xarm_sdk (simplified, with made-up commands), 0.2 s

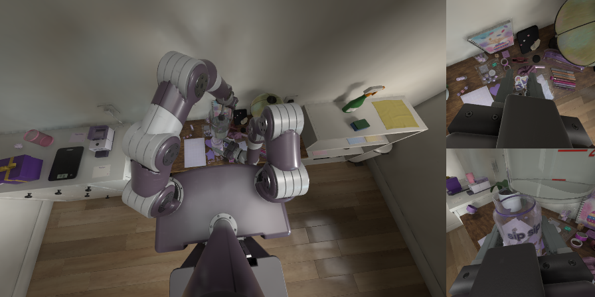R 358 -13 932, 61 78 -16, 79 -62 3, 66. L 504 -99 1079, 36 -22 -91, -53 -85 -1, 26. Camera 1 -8 1734, 37 -4 -93, -11 -99 0
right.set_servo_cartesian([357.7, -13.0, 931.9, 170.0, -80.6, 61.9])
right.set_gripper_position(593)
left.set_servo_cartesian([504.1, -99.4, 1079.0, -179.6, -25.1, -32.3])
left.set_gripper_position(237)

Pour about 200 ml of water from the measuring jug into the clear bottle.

right.set_servo_cartesian([359.0, -13.0, 934.8, 167.7, -81.1, 63.9])
right.set_gripper_position(509)
left.set_servo_cartesian([501.7, -99.1, 1076.3, -179.9, -31.7, -32.9])
left.set_gripper_position(0)
